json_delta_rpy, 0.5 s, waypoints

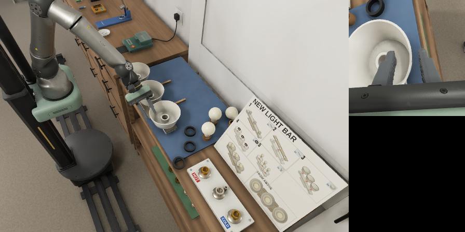R 381 -447 112, 18 -64 -75, -95 7 -29, 33. Base. Camera 150 -1098 953, 30 55 -78, 88 -47 1

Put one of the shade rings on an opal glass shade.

{"arm": {"position": {"x": 8.1, "y": 45.1, "z": 43.2}, "grip": 0.62}}
